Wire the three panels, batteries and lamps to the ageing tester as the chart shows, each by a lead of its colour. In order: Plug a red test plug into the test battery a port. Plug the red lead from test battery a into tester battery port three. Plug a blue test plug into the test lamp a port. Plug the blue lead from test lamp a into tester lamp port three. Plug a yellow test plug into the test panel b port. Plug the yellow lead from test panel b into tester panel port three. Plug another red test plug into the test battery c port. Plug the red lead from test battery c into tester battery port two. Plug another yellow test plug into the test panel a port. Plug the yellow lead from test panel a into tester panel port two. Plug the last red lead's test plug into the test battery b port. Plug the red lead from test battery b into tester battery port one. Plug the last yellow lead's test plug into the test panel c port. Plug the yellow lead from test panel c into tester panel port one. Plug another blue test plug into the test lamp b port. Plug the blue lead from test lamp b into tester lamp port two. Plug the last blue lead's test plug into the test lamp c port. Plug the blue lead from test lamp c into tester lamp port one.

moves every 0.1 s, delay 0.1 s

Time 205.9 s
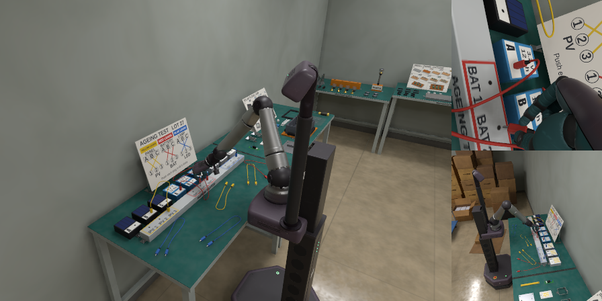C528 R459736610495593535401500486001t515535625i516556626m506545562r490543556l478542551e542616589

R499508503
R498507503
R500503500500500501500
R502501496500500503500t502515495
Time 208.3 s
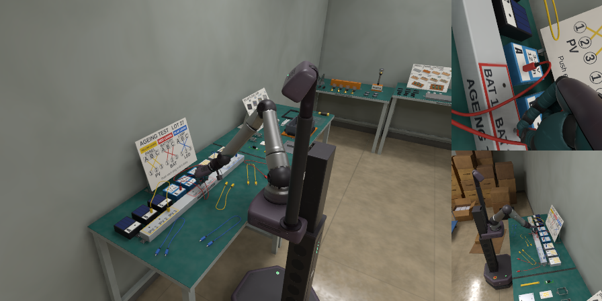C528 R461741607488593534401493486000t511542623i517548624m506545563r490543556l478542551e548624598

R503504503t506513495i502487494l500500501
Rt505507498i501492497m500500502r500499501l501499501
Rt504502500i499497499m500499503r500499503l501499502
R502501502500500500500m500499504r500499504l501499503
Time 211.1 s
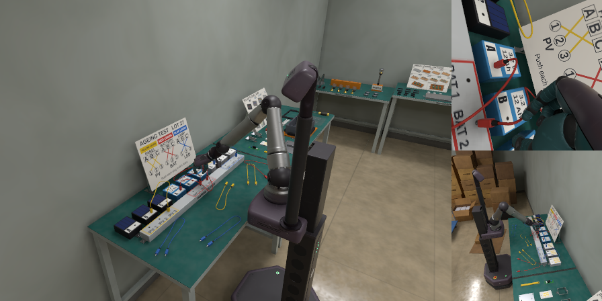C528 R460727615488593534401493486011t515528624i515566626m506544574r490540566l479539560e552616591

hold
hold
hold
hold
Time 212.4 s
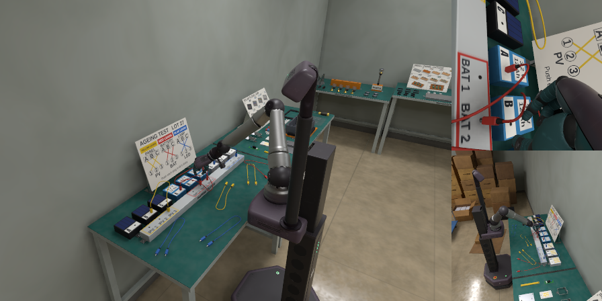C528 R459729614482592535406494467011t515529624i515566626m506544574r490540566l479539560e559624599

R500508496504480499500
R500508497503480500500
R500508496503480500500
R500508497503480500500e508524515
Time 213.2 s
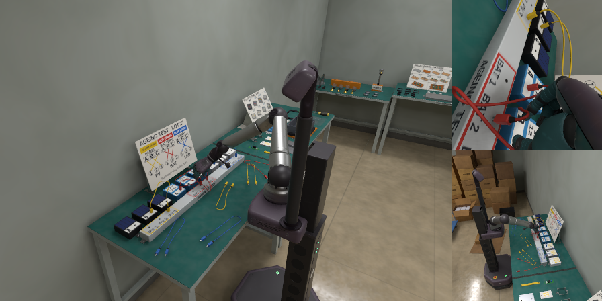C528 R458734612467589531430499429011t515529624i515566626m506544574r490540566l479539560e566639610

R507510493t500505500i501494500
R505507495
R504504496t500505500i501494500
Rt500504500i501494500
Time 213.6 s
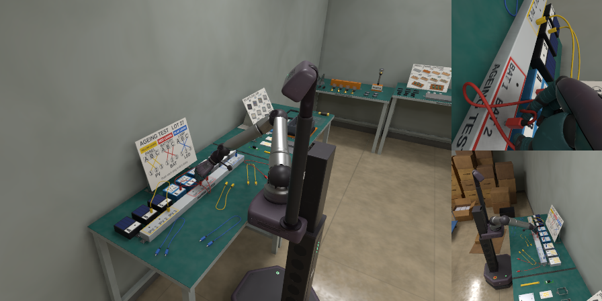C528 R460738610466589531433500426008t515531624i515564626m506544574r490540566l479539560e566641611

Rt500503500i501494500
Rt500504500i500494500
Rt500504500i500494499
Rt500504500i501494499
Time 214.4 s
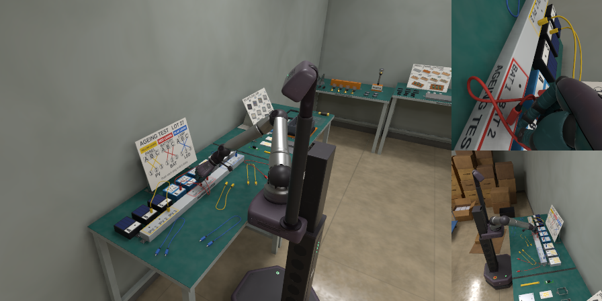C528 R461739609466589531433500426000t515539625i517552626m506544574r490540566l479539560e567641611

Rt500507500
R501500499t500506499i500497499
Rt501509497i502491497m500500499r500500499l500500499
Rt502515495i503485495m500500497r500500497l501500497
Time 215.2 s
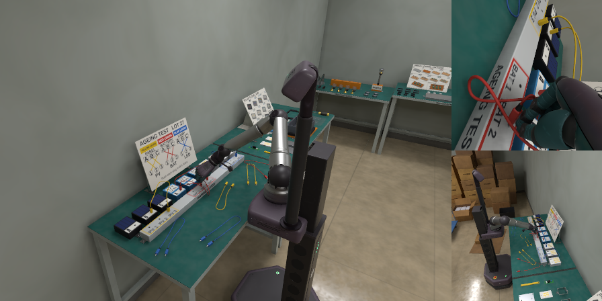C528 R461739609466589531433500426000t514543625i520551626m506544571r490540563l479539557e567641611

Rm500500497r500500497l500500498
Rm500500497r500501497l500500498
Rm500500497l500500498
Rm500500497r500501498l500501498
Rm500500497r500501498
Rm500501498l500501499
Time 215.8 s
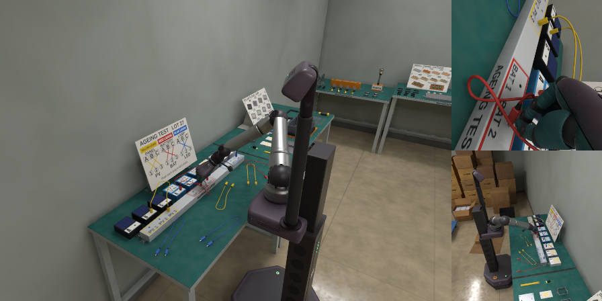C528 R461739609466589531433500426000t514544625i520551626m506544565r490541558l479540552e567641611

Rm500501498r499501499l500501499
Rm500501499r499501499l500501499
Rl500501499
Rr500501499
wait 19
R500495501
R499491502
R498484504
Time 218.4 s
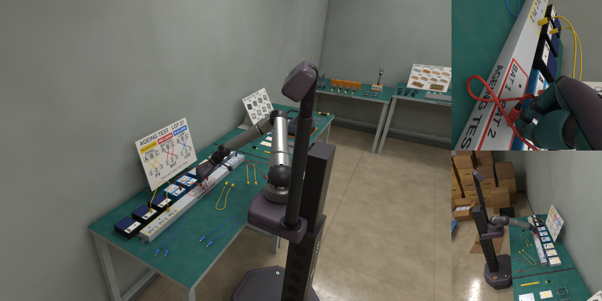C528 R461739609466589530433500426000t514544625i520551626m506545563r490543556l478542551e567641611

R498480505i499483493
R498475505t502509496i499489495m500499502r500499502l500499501
R498472505t501495499i497502499m500499506r500498506l501498506
R498472504t501489499i496513500m500497509l501498505
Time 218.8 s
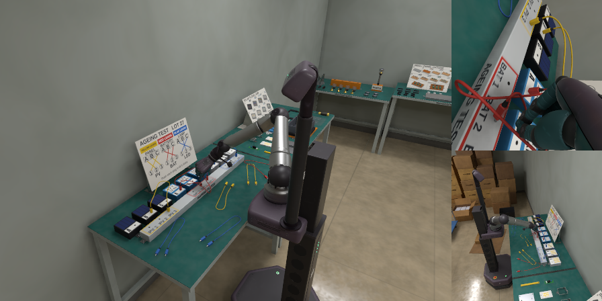C528 R460732611466589531433500426000t514542625i520551626m506544564r490542557l478541551e567638609

R499474503t501486500i497515500m500499508
R499482502i497512500m500500506r500500502l500500502
R500490500m500500502r500500502
Rm500501501r500500502l500500502
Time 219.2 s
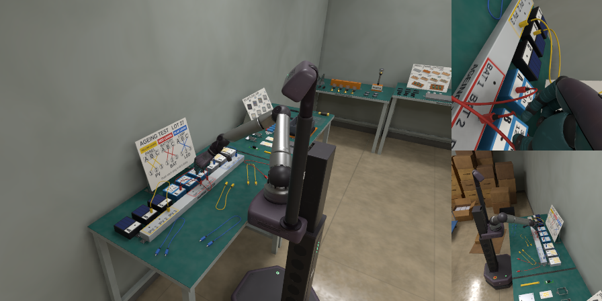C528 R459725612466589531433500426010t515529625i516565625m506543573r490541562l478539557e569634606

Rr500500502
Rr500500502l500500502
Rr500500502
R501495499l501500501
R501488499r500499501
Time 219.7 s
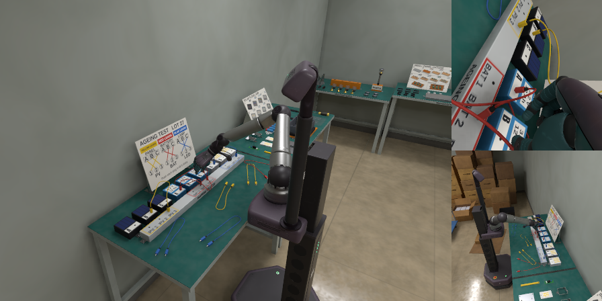C528 R459724612466589531433500426012t515528625i515566625m506544574r490541565l478539559e569633606

R500478499
R500469499500502499500
R499469499500509498500
R499477499499519496500
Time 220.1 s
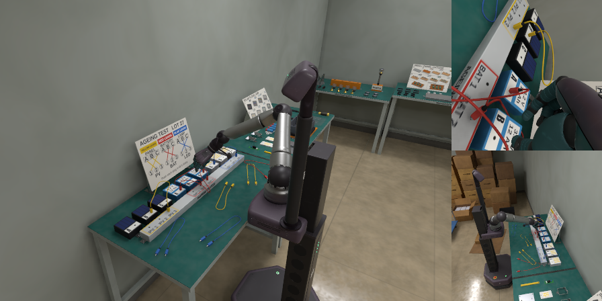C528 R459720612466589530433500426012t515528625i515566625m506544574r490540566l479539559e570630604

R497488497499530494500
R496495498498538493500
R496498498498542493500
R497497500498541494500
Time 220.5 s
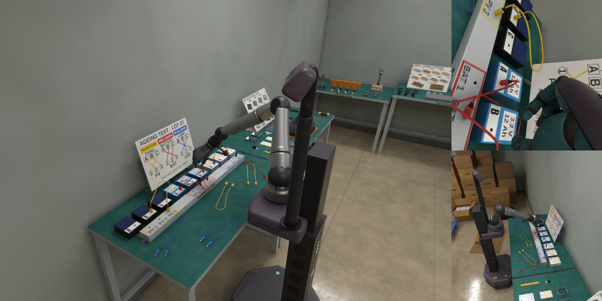C528 R459714612482591537415504448012t515528625i515566625m506544574r490540566l479539559e561616591

R498496501498539495500e442469437
R498495502497538496500e447479442
R498496502497538496500e451487448
R498497502497539497500e453493452
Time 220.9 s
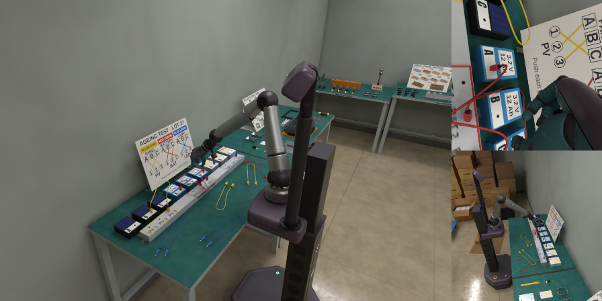C528 R459714612503593537402509485012t515528625i515566625m506544574r490540566l479539559e543604570

R499497502497541497500
R499498503497543498500
R500498504497544498500
R500498504497545499500
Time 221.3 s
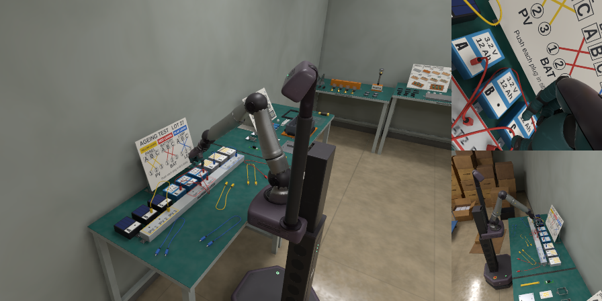C528 R459713612521594527405513528012t515528625i515566625m506544574r490540566l479539559e529603555

R501499504498546499500
R501499504498547500500
R501500504499547500500
R502500503500547500500
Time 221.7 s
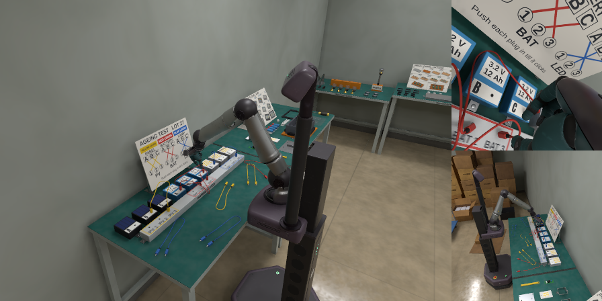C528 R459713613532594509431516571012t515528625i515566625m506544574r490540566l479539559e518606546

R502500503501546500500
R503499502502546500500
R503499502502546500500
R503499502503546500500
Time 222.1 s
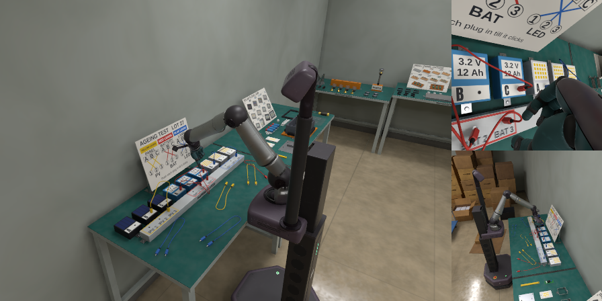C528 R459713613530595490483516597012t515528625i515566625m506544574r490540566l479539559e508612542

R503500502503546499500
R502500502504546498500
R502500501504546496500
R503500501504546495500
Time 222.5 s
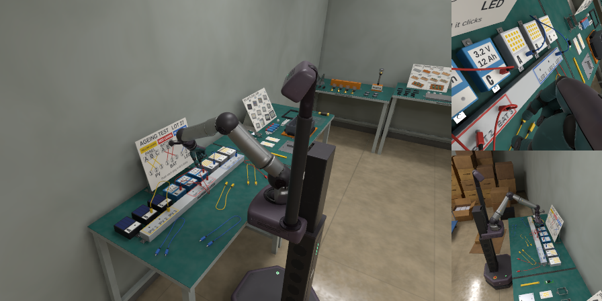C528 R459713613522595479534512593012t515528625i515566625m506544574r490540566l479539559e498620542

R503500501503546495500
R503500501503546494500
R503500501502546494500
R503504501501544493500
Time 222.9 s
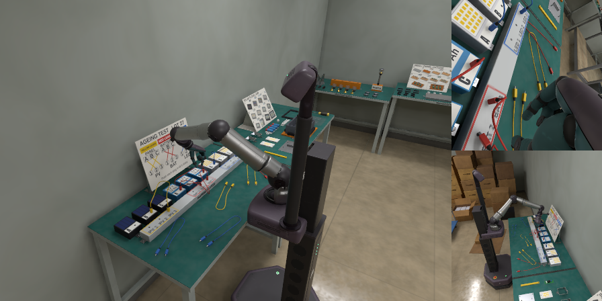C528 R459713613516595475573506568012t515528625i515566625m506544574r490540566l479539559e490631547

R503513501500541494500
R503524501500534495500
R503534501500523496500
R502537501499513498500
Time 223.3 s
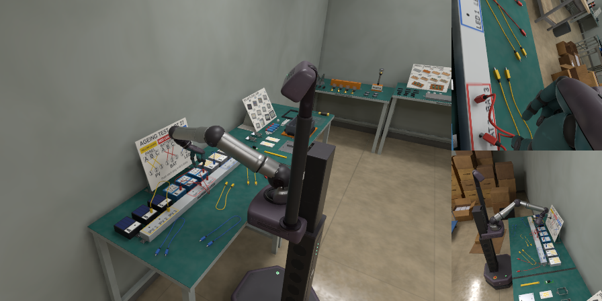C528 R459715614509595471597499525012t515528625i515566625m506544574r490540566l479539559e486643557

R501532500
R501522500
hold
R502504500
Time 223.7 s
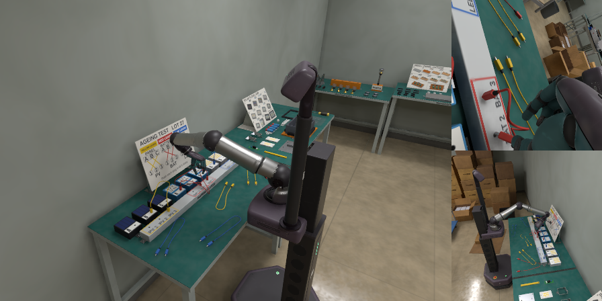C528 R459727614507595469599496509012t515528625i515566625m506544574r490540566l479539559e484650562

hold
hold
hold
R499504496501499495500
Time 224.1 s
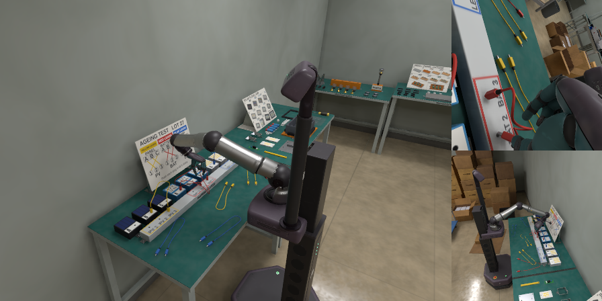C528 R459728614507595469599496509012t515528625i515566625m506544574r490540566l479539559e484650562

R497509493502498490500
R495512491502498488500
R496512491501499489500e495523506
R497510492501499490500e506512520
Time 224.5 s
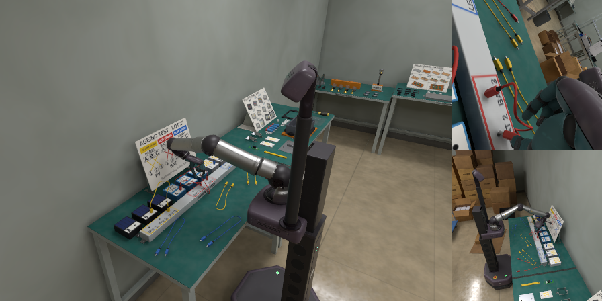C528 R459731612515595471599488511012t515528625i515566625m506544574r490540566l479539559e482655561

R499509493501499493500e510503524
R501510493e507500516
R503511493e503500507
R504512493
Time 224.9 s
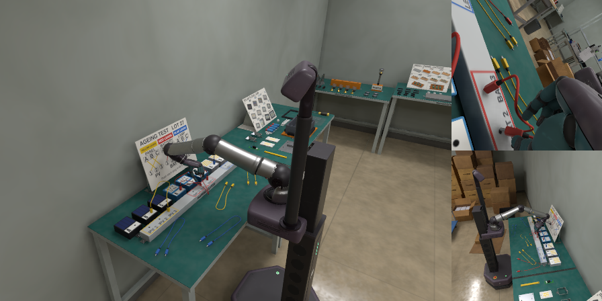C528 R458735609524593473597479512012t515528625i515566625m506544574r490540566l479539559e483657567

R504510494500500500500
R503507496
R502504497
R502502498
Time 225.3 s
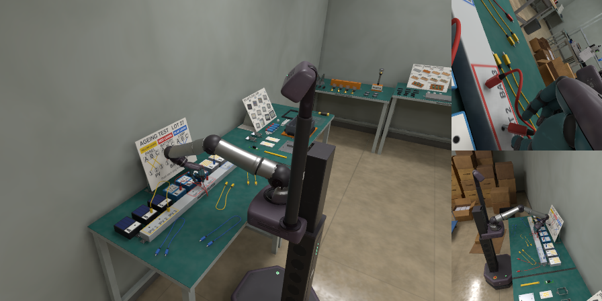C528 R459738608524593473597478512012t515528625i515566625m506544574r490540566l479539559e483657566

R502501499
hold
hold
Rt499506499i500495500
hold
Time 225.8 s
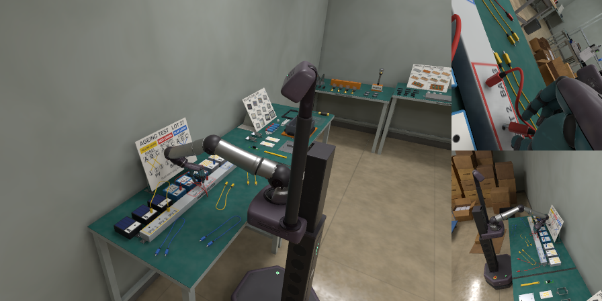C528 R460739607524593473597478512012t515528625i515566625m506544574r490540566l479539559e483657566

Rt500506500
Rt500504500i500495500
Rt500503500i500495500
Rt500504500i501495500
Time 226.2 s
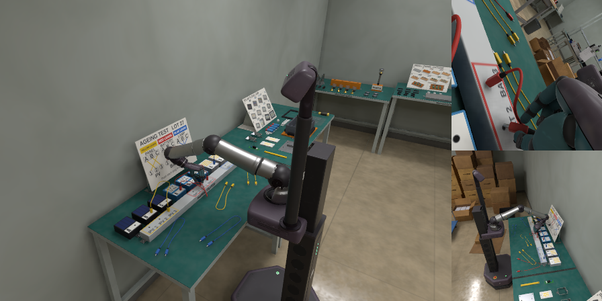C528 R460739607524593473597478512002t515534624i516560626m506544574r490540566l479539559e483657566

Rt500504500i501495500
Rt500504500i501495500
Rt500504500i500495500
Rt500504500i500494499
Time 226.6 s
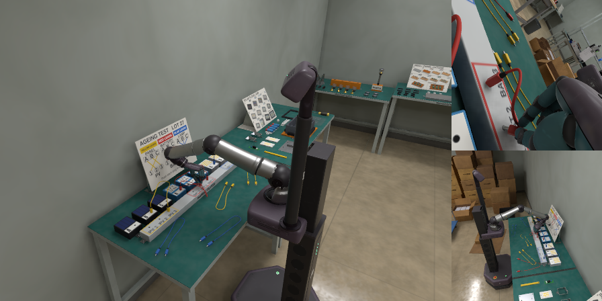C528 R460739607524593473597478512000t515539624i517554626m506544574r490540566l479539559e483657566

Rt500504500i501494498
Rt500506500i501494498
hold
Rt500507499
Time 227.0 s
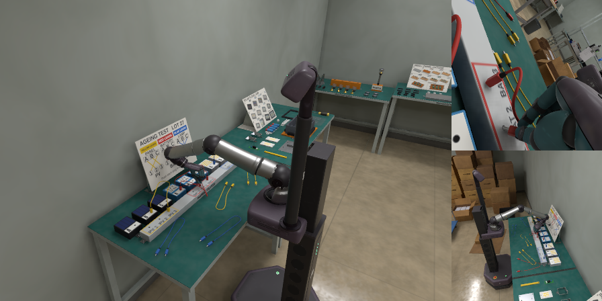C528 R460739607524593473597478512000t515541626i517552626m506544574r490540566l479539559e483657566

hold
hold
R501499500
R501496500t501509498i501496499
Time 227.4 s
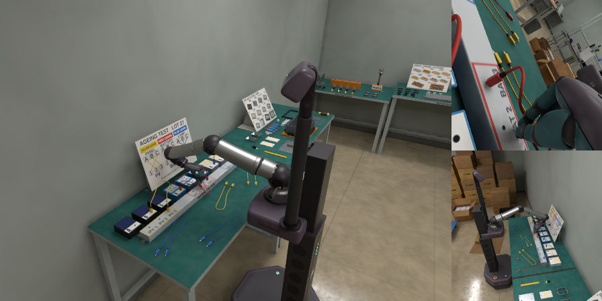C528 R460739607524593473597478512000t514542626i516553626m506544574r490540566l479539559e483657566

R501494500500500501500t502514496i502491497m500500498r500501498l500500499
R502492500499499504500t502519494i503484494m500500497r500500497l500500497
R504493501499497508500t502520492i503481492m500500497r500500497
R505494502498496511500m500500497r500500497l501500497
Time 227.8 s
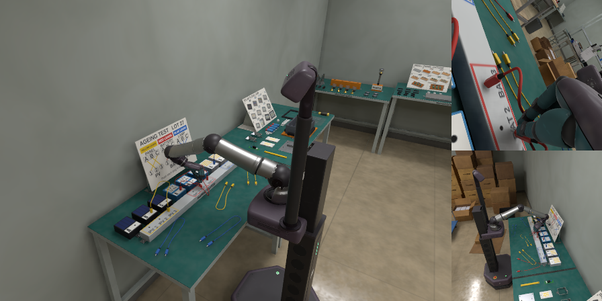C528 R459737607522594473597481512000t515545625i518554626m506544572r490540564l479539557e483656566

R505494502498496513500m500500497r500500497l501501498
R504494502498496513500t503519493m500500497r500500497l501501498
R504494502499496512500m500500497r500500497l500500498
R503496502499497508500m500500497l500500498
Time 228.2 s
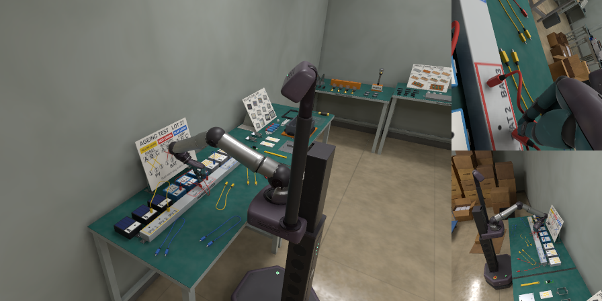C528 R460735608510595471598495517000t513545625i516554626m506544568r490540560l479540555e487647565

R502497501m500500497r500501497l500500498
Rm500500497l500501498
R501499500m500500497
Rm500500497r500501499l500501499
